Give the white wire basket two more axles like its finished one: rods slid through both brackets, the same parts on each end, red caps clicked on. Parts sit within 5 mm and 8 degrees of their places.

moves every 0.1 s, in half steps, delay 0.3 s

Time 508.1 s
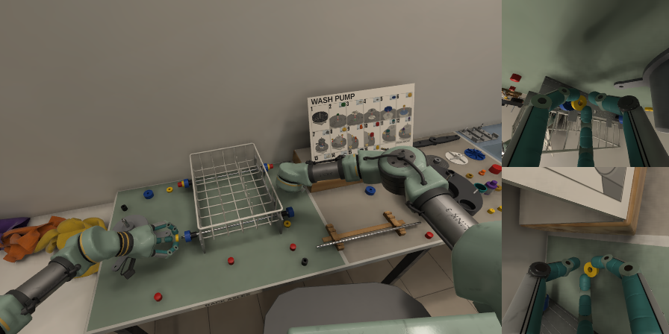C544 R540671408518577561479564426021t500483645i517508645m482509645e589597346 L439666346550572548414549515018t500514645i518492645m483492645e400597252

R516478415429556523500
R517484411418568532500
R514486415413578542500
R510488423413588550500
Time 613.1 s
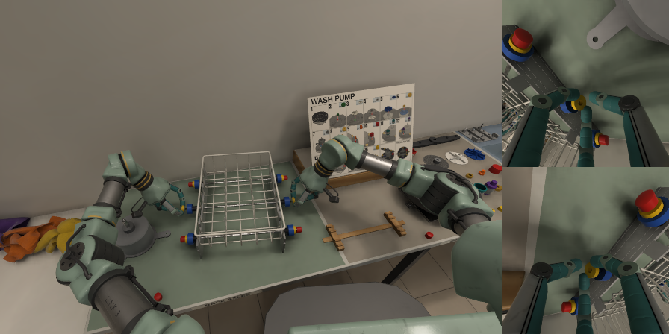C544 R541665381460592497408460493018t500486644i517507646m483507645e622615342 L438665374546589501411546497019t500515645i518492646m484493645e420615303

hold
R500500498 L506500499
R500500498500500502500 L506500499500500498500
R500502498501500510500 L506500497501500490500
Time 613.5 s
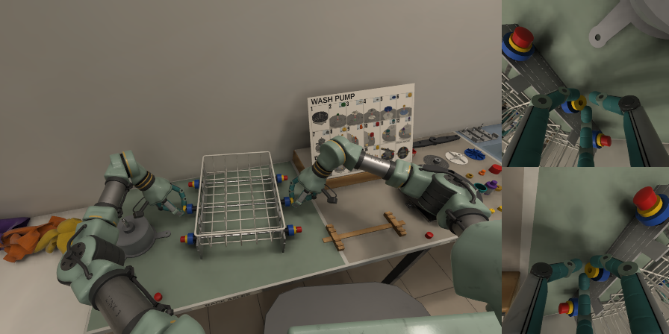C544 R539666381460591497409460493018t500486644i517507646m483507645e622616342 L439666374546589501411546497019t500515645i518492646m484493645e420616303

R500502498500500520500 L506500497502500480500
R498502498499500528500 L508502497503500472500
R496502498499500530500 L510502497503500470500
R490500497498500522500 L512502497502500478500
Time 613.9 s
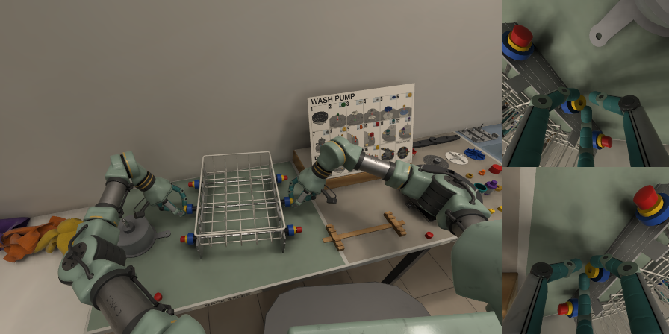C544 R539666381458591497410458493018t500486644i517507646m483507645e621616342 L440666374549587501413549498019t500515645i518492646m484493645e421616303

R490500497499500514500 L514498497
R490498497499500506500
R494498497
hold
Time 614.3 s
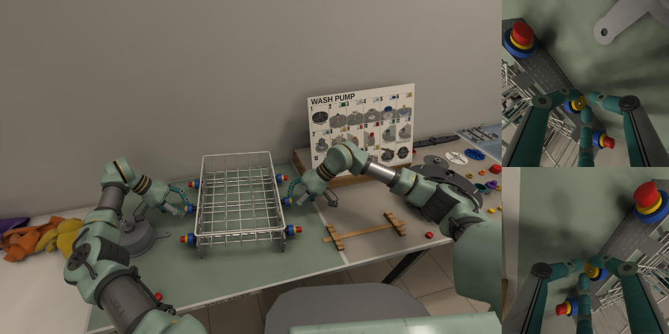C544 R538667381446584496416445494018t500486644i517507646m483507645e625622339 L441667375560580502420560498019t500515645i518492646m484493645e422618304

hold
hold
Rt500499500i494500498m505499498 L504498498t500501500i495501498m505501498
Rt500495501i499502499m501502500 Lt500505501i499498500m500498500
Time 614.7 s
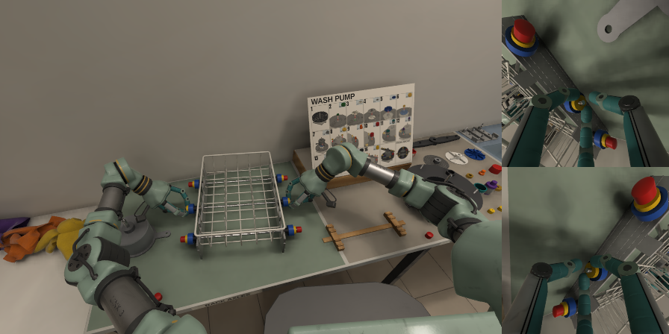C544 R536667381444583496417444494018t500486644i517507646m483507645e625623339 L442667375561579502421561498019t500515645i518492646m484493645e422619304

R506494497t500490502i504505500m496505501 L500496498t500509502i503496501m496495501
R518490498500498500500t500490502i505506501m495505501 L492490495t500509502i504495501m494494501
R540484502501490494500i505505501m495505501 L482480494501506506500i505496501m494495501
R564478506499478488500i503502501m497502501 L474470495502512516500t500503500i503498500m497498500
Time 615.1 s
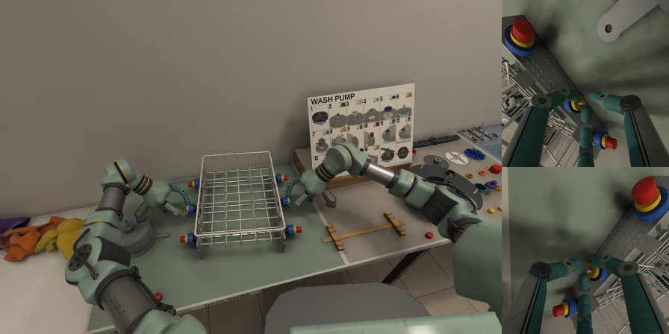C544 R536667381444583496417444494022t500483645i518508646m482508646e625623339 L442667375561579502421561498023t500518645i518491646m483492646e422619304

R587474511500460478500m499501500 L480458498507524533500i501499500
R605472510501442468500 L490450497511536547500
R616474501508426465500 L501446488516550558500
R622476490512418463500 L505450472520564560500
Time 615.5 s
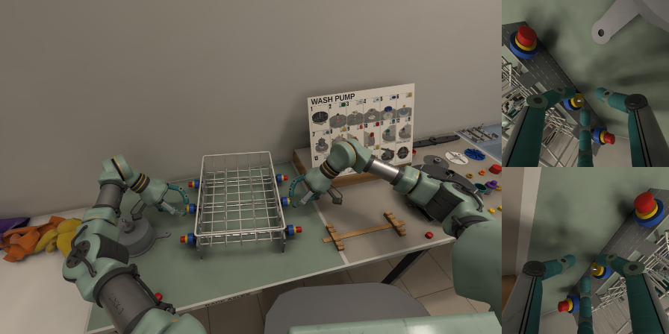C544 R542665381448585493416447489036t500474647i523513647m477513647e627621339 L439665374558581500419558501036t500526647i523487647m477487646e422617305

R625482474517414466500 L507458452524578559500
R627486460523414468500 L505468432527588555500
R626490450527414473500 L504476418529596549500
R624494442528416477500 L503482408532598543500
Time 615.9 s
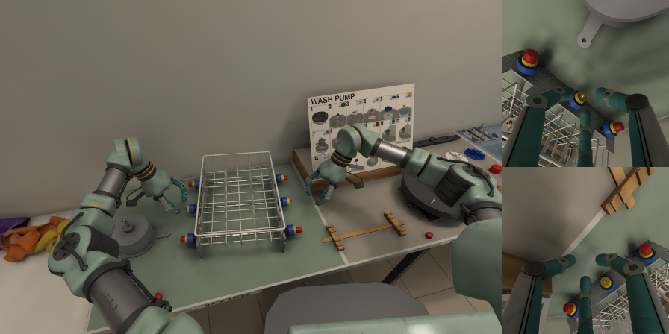C544 R558662382466592482417461460036t500474647i523513647m477513647e628607342 L438658373535594496409535524036t500526646i523487647m477487646e420609304

R625498438532416481500 L504488402534600538500
R627500436534418483500 L502492400537600532500
R629500436537420488500 L500496396540600526500
R631500437539424492500 L497498393544598520500
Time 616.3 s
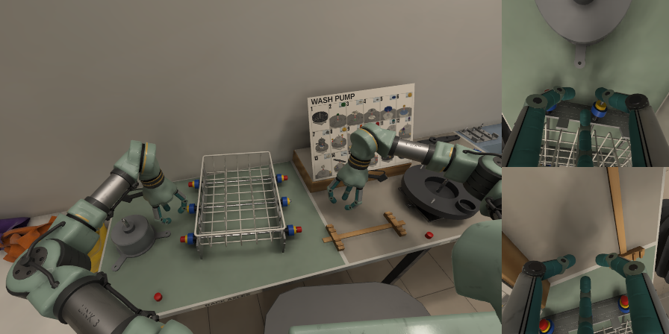C544 R580661375491599486444484419036t500474647i523513647m477513647e638598339 L437654361504600504432500573036t500526646i523487647m477487646e412604294

R631500437543426496500 L495502389547596513500
R633500437546430499500 L493506387550594507500
R631500439548434503500 L493510387548590499500
R628500444550440505500 L495512391549584493500e513426308
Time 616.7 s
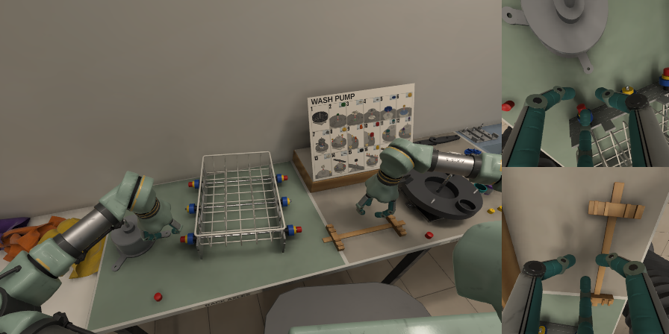C544 R601661366500600505483505402036t500474647i523513647m477513647e657593327 L436654346497597526480474594036t500526646i523487647m477487646e404601273

R613502451546448507500 L494512403543570488500e524440342
R596502459541460508500 L492514419540556486500
R582502468535466510500 L489514433534544485500
R575500471531470509500 L484516440529540487500
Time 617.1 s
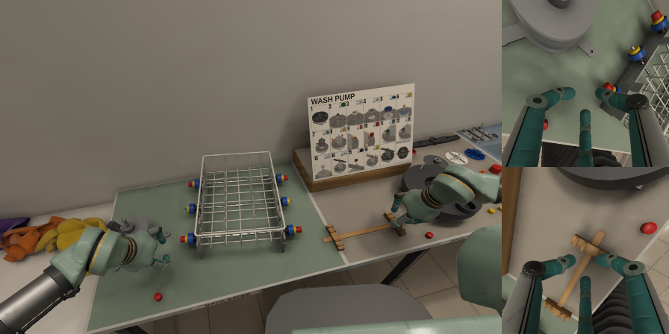C544 R621662358493595530517530406036t500474647i523513647m477513647e679594303 L435656329515587546524451584036t500526646i523487647m477487646e401590241

R573500473529472511500 L484518442527538487500
R573502473529472513500 L486520440526538484500
R573504473531474515500 L490520439526538482500
R569506477529474515500 L494520441526538480500
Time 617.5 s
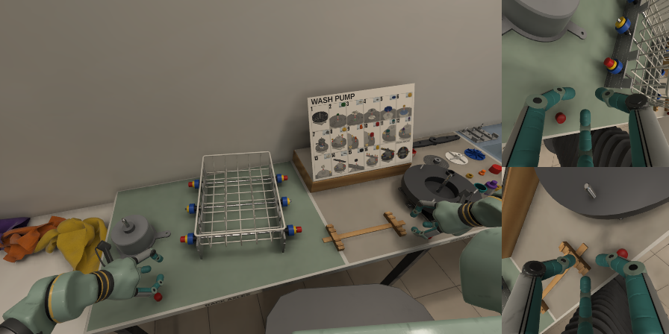C544 R634662353481587545532549419036t500474647i523513647m477513647e689597277 L434659318534576554539436566036t500526646i523487647m477487646e405585223

R564508480527478513500 L497522449524536480500
R547516491521482510500 L501528466518528486500
R530524499 L506530482511518491500
R514520503508494503500 L507524493
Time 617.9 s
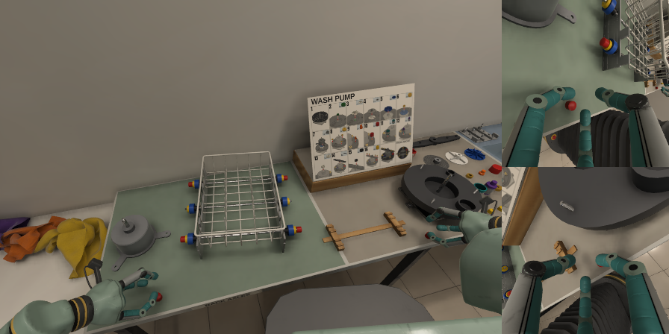C544 R644663349467578553539563432036t500474647i523513647m477513647e692597259 L433662309552565555544424548036t500526646i523487647m477487646e408591214

L504514496502504498500
L502504498
hold
hold
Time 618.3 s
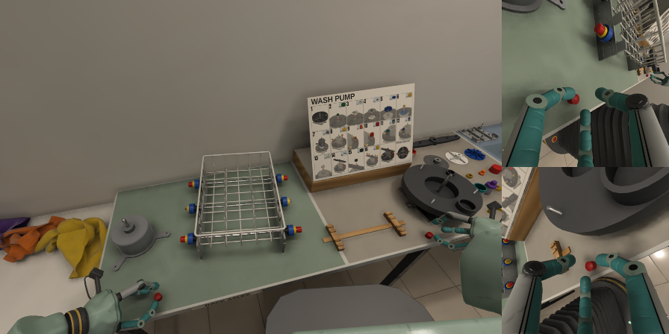C544 R649666349461573557541569440036t500474647i523513647m477513647e692596254 L434666306561559553544419539036t500526646i523487647m477487646e408597213

hold
hold
hold
R498498500 L498498498
L498500500
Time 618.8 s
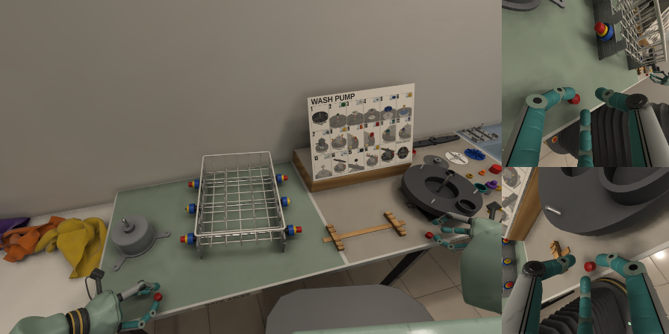C544 R649666349461572557541569440036t500474647i523513647m477513647e692596254 L434667306561559553544419539036t500526646i523487647m477487646e408598214

hold
hold
hold
hold
R490502497500502500500t500501500i499499500m501499500 L502500496t500498500i497502499m502501500
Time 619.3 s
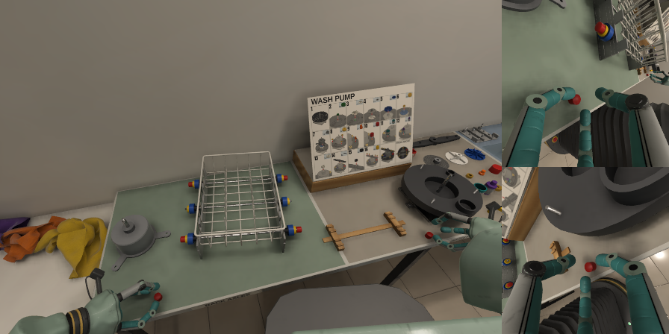C544 R648666349461572557541569440036t500474647i523513647m477513647e692597254 L433667306561559553544419539036t500526646i523487647m477487646e408598214

R482506496502502500500 L504504496t500495498i493504497m506504498
R476514500 L508510499t500499500i498501500m501501500
R478520502i499500500 L510516501t500501501i502499501
R481524504 L510520503
R487522505 L508520505m498499501
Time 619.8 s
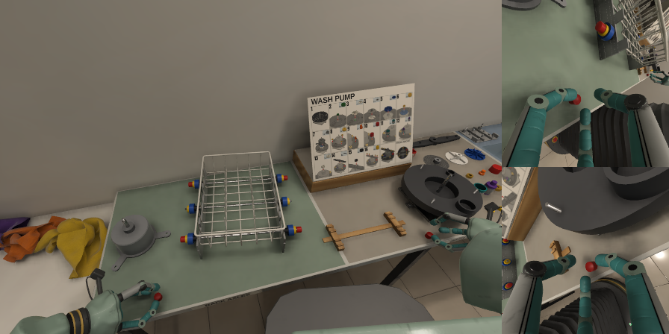C544 R647667349461572557540569440035t500475647i522513647m478513647e692597255 L434667306561559553544419539029t500523645i519489645m480489645e408598214

R494516503 L506514503
R498508500
hold
hold
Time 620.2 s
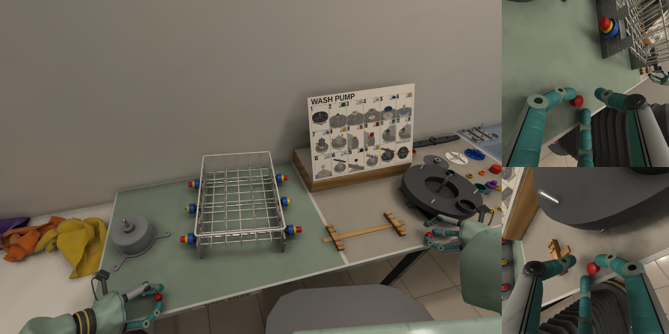C544 R644671350461572558540570440034t500475647i522513647m478512647e692597258 L435671307561559553544419539034t500525647i521487647m479488646e407599216

hold
R500500500t500505500i495497500m504498500 L500500500t500494500i496503500m505502500
R500502500 L502502500
Rt500505500i495497500m504498500 Lt500494500i496503500m505503500
Rt500505500i495497500m504497500 Lt500495500i495502500m505503500
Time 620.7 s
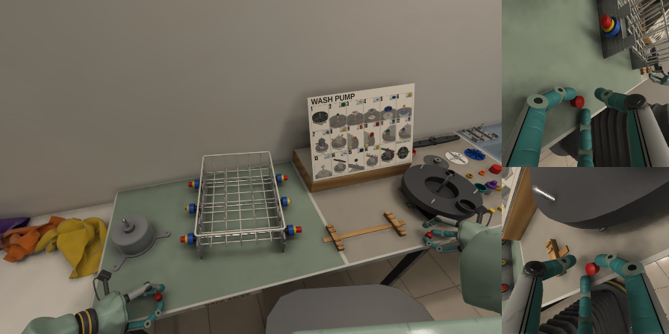C544 R644672350461572558540570440034t500475647i522513647m479512647e692597259 L435671307561559553544419539034t500525647i522487647m478488647e407599216

R500492498t500504500m504497500 L500496498t500499500i498501500m502501500
R500482496t500502499i496498498m503498499 L498490498t500496498i495502498m505503498
R494470497496504500500t500504498i493496496m506497497 L496478498498498502500t500495497i493504496m507504496
R484460500490510497500t500501500i498500499m503499499 L496468502496492504500
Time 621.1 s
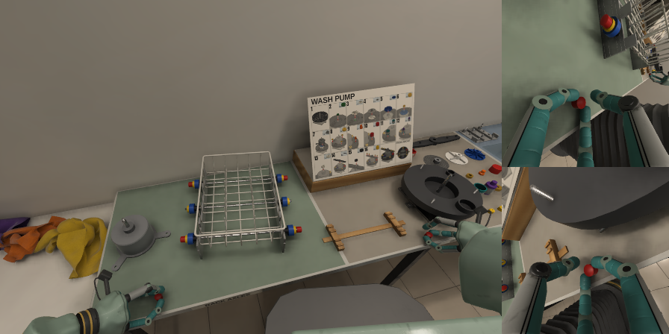C544 R644672350461572558540570440021t500482647i516509647m483509647e692597259 L436672307561559553544419539021t500517647i517491647m484491647e407600217

R461458508480522496500t500500501m503500500 L497464514489480511500t500496499i493503497m507503497
R442460516471532493500m504500500 L495468526482468514500t500498500
R436468522469536493500 L499476534478464516500
R442476522471536493500i497500500m505499499 L498482536478462516500
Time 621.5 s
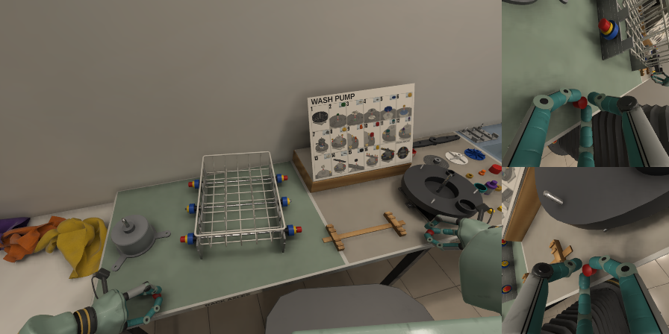C544 R643668350463574557539568437017t500485646i515507646m484508647e692597258 L435669307559560554544420541015t500512644i516493645m485493646e407598216

R446482519472532495500 L501486534479464514500
R450484517474530495500e480494599 L501488532481466512500
R448484515474530497500i495500499m505500499e474488600 L505488533479466510500e488452559
R446486517474530497500 L504490537477464508500e487480551
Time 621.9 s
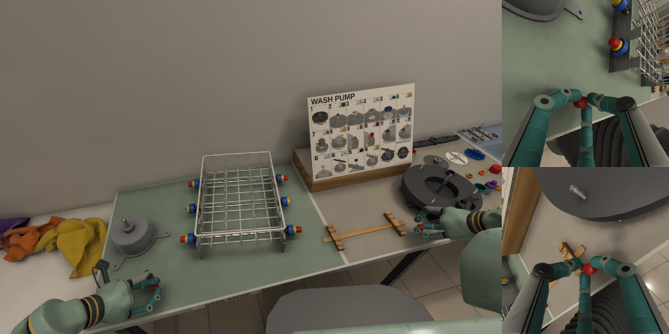C544 R634664353474583550530556423018t500484647i516508647m485508647e691598269 L434666312545570556542428555013t500511644i516494645m485494646e406589218

R444488519474530499500i494499498m505500498 L502490540475460508500e487510551
R442490518472530499500 L498492542475458508500
R438488520472532501500i494499497 L496492544473456509500
R425488525468540503500i493499497m505499498 L495490554467448509500
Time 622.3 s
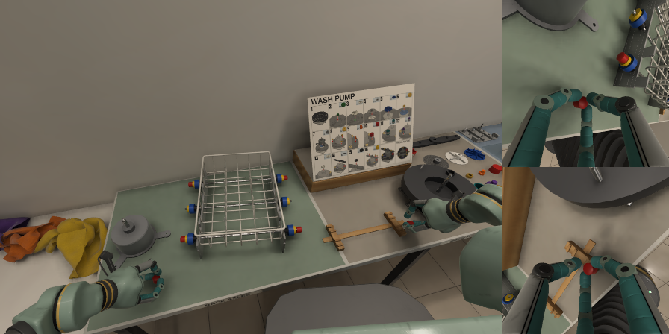C544 R627662356483589541517544412018t500484647i516509648m485508648e687596284 L434665317531579554536438570013t500511644i516494645m485494646e405581227

R411490529461548504500i493499497m506499497 L495488568459438508500
R394494536455556506500 L496486582453426505500
R379496540453562507500i493499497 L495486592449418503500
R371500542453568509500 L498484596448412499500
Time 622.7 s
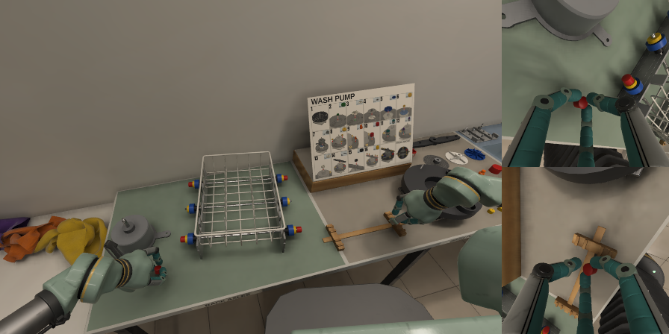C544 R616661359490596528498528404017t500484647i515508647m485508647e680595300 L433665325514589544517454587013t500511644i516494645m485494646e402585235

R369502539453570511500i493499497e376510612 L502482599450408497500
R370504537454572516500i493499497m507499497e382520593 L506482597452406493500
R371502540456572518500e390532576 L508482597455406489500
R373504540459574524500i492499497m508498497e400546560 L509486593458404482500e563516655
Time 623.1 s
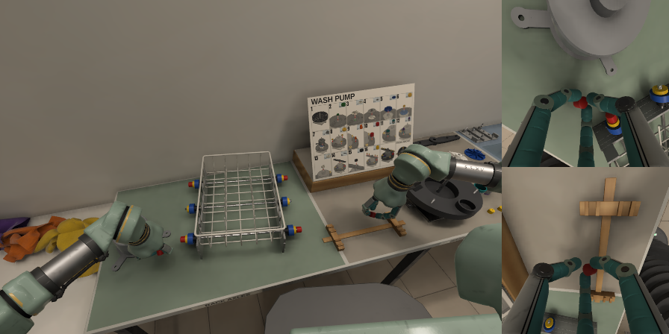C544 R597661365491599506465503406017t500484647i515508647m485508647e664594321 L431663339498598522478478595013t500511644i516494645m485494646e401600259

R376504538463576526500 L509488589462402474500
R378500538467578531500 L510490583469400465500
R378500536470578535500 L508494577476400459500
R384500533476576536500m509499497 L507500569484404458500
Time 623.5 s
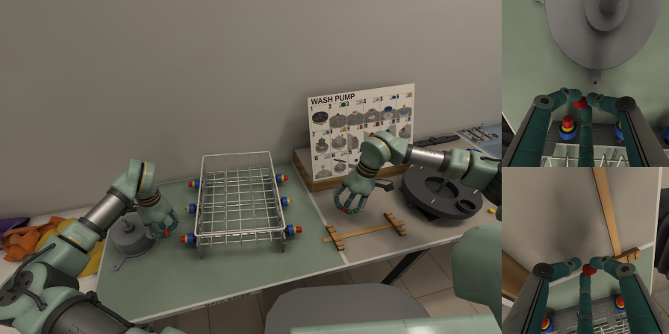C544 R577662371480597487433477429017t500484647i515508647m485508647e646598335 L432662354501600497433503574013t500511644i516494645m485494646e409608286

R395498530481570534500 L508502561490412459500
R411500525487562531500i491499497 L507506551495426465500
R428504521491552527500 L508508539501438470500
R446510513494538520500m509499497 L507514527502456480500
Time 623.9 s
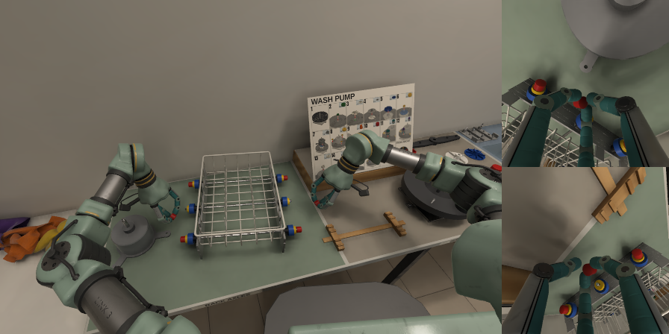C544 R557662377458590485417455466017t500484647i515508647m485508647e636607339 L434661366526596490408528528013t500511644i516494645m485494646e417610300

R465518507497524514500 L508520517503472486500
R480518502m510499497 L507520507
L504512502500492498500
R498506498i490499496m510499496 L504504498500496500500
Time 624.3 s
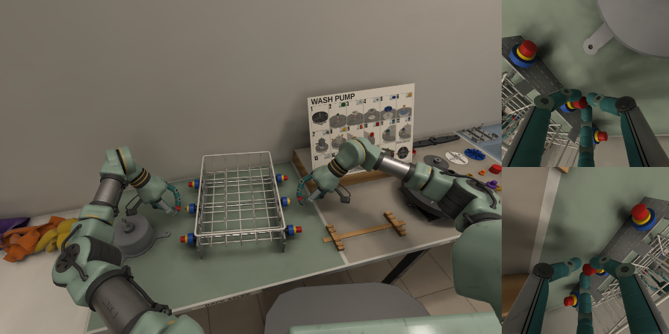C544 R545663381444582494418443492017t500484647i514508647m485508647e633616338 L435663373542591501409542498013t500511644i516494645m485494646e419614302

hold
Rm510499496
Rm510499496
hold
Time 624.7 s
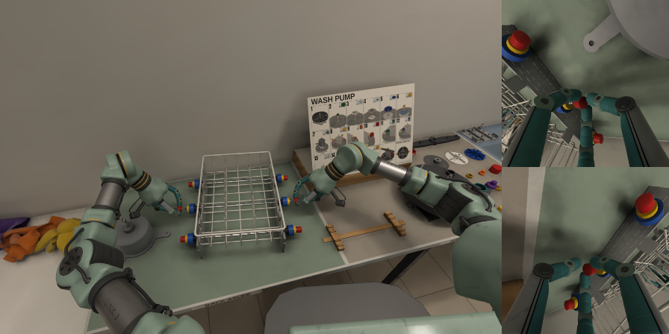C544 R543666381442581496419441495016t500484647i515508647m486508647e632620338 L436665374544590503410544494013t500511644i516494645m485494646e420617302

Ri489499496
hold
R504496498m511499495 L504496496
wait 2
Ri488498495
hold
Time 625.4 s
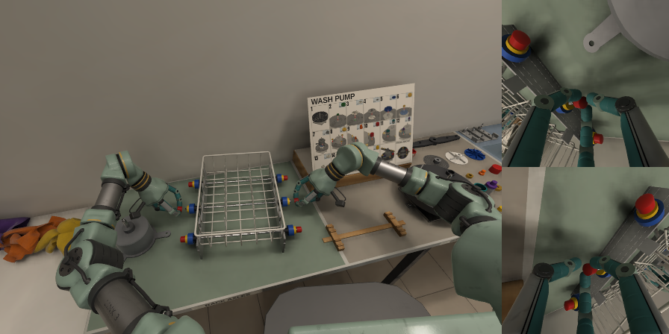C544 R543666381442581496419441495016t500484647i515508647m486508647e632620338 L436665374544590503410544494013t500511644i516494645m485494646e420617302

hold
R494496497 L508496499501502494500
R486494497500498498500 L514496499501502488500
R482494496i487498495 L518496500
R484496496 L516498500
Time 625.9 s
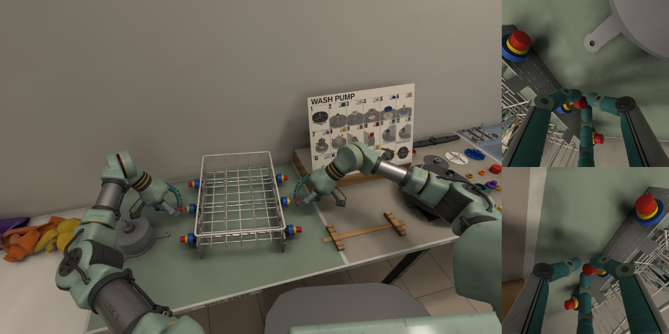C544 R543666381442581496419441495016t500484647i515508647m486508647e632620338 L436665374544590503410544494013t500511644i516494645m485494646e420617302

R490498497 L514498497
R494500497m512499495
Ri487499494 L508498497
hold
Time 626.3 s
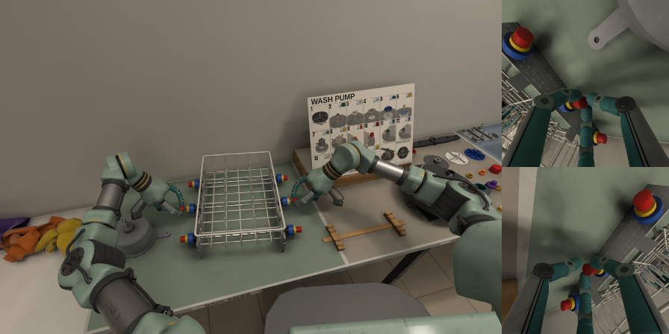C544 R541665381442582495419442494016t500484647i514508647m486508647e630619339 L438665374548588503413548495013t500511644i516494645m485494646e420618302

R500500496 L504500498
R500502496502500502500m513499495 L504500498500500498500
R500502496501500510500 L504500498501500490500
R498504498500500520500 L506502497502500480500
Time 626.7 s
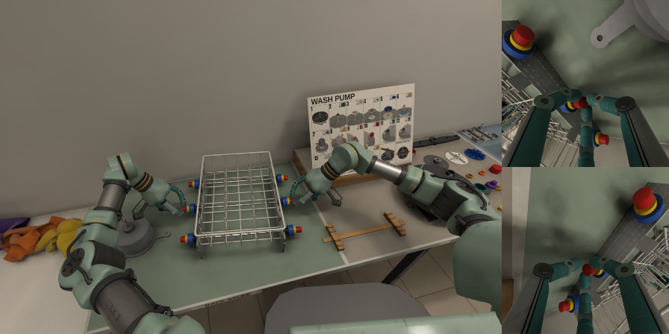C544 R540666381442582495419442494016t500484647i514508647m485508647e629619339 L439665374548588503413548495013t500511644i516494645m485494646e420618302

R496504498497500526500 L508502497503500474500
R496504498497500528500m514499495 L510502497503500472500
R496502498498500522500 L508502499502500478500
hold
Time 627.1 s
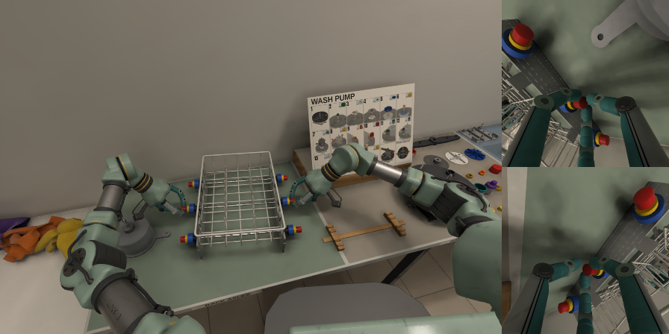C544 R540666381441580495420440494016t500484647i514508646m485508647e630621338 L439666374550586503414551495013t500511644i516494645m485494646e421619302

hold
Ri487499495m514498494 L502496496
hold
Rm515498494
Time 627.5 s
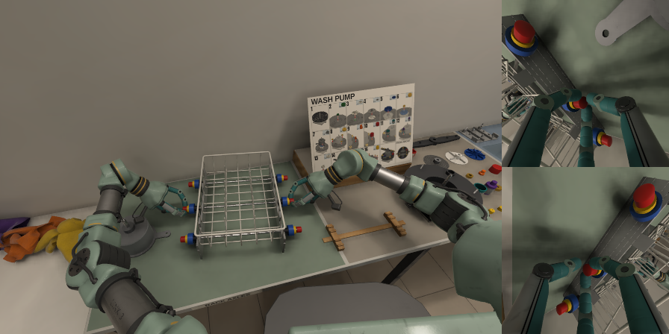C544 R539667381430571494429430495016t500484647i514508646m485509647e631627336 L440667374562578504422562495013t500511644i516494645m485494646e422620303

hold
hold
hold
R500498496m515498493
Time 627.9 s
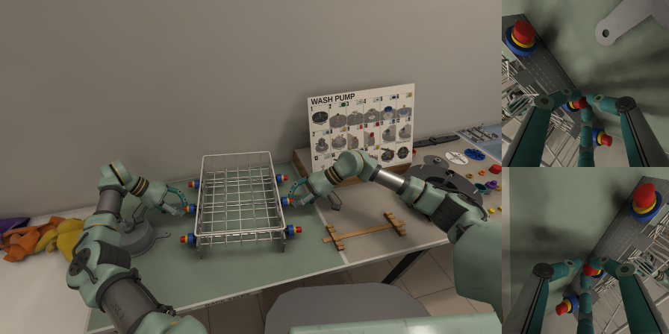C544 R538667381429570494430429495016t500484647i514508647m486508647e631627335 L440667374563578504422563496013t500511644i516494645m485494646e422620303

hold
hold
hold
hold
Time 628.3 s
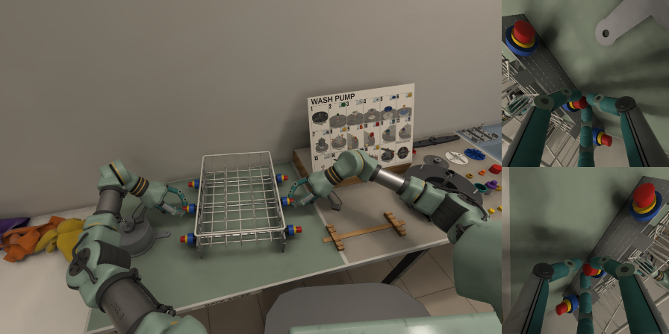C544 R538667381429571494430429495016t500484647i514508647m486508647e631627335 L440667374563578504422563496013t500511644i516494645m485494646e422620303

Rm515498493
Ri486499494
hold
Rt500497500i488500495m513499494
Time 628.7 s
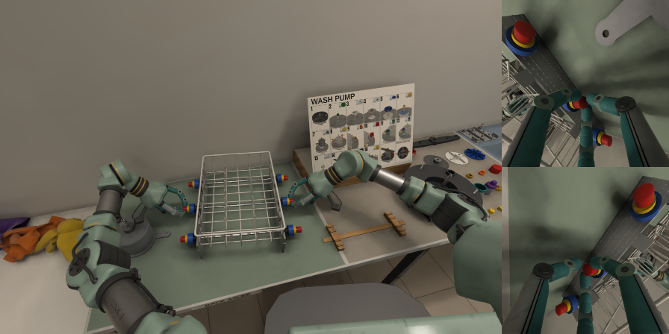C544 R538667381429571494430429495016t500484647i514508647m486508647e631627335 L440667374563578504422563496013t500511644i516494645m485494646e422620303

R500498498t500494500i492503495m509501494 L504496496t500502500i495500498m505500498
R498498498i493503495m508502495 L506496497t500507501i499497500m500497500
Ri493503495m506502495 Lt500510502i503496501m497495501
Ri494502496 Lt500509502i503496501m496495501
